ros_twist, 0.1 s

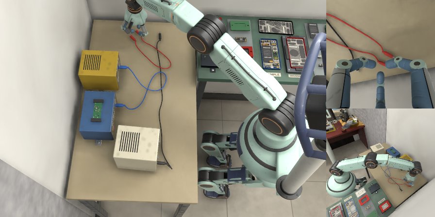R 546 -375 863, -1 -3 -100, 78 -63 1, 24, tips 0 -20 133, 17 10 132, -18 10 132. Base. Camera 324 506 1995, 4 -42 -91, -99 -15 3

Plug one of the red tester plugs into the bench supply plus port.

twist: {linear: {x: 0.022, y: 0.030, z: -0.127}, angular: {x: -0.16, y: 0.06, z: -0.08}}
gripper: {position: 0.024}
thumb: {thumb_x: 0.000, thumb_y: 0.000, thumb_z: 0.000}
index: {index_x: 0.000, index_y: 0.000, index_z: 0.000}
middle: {middle_x: 0.000, middle_y: 0.000, middle_z: 0.000}
cmd_vel: {linear: {x: 0.000, y: 0.000}, angular: {z: 0.00}}
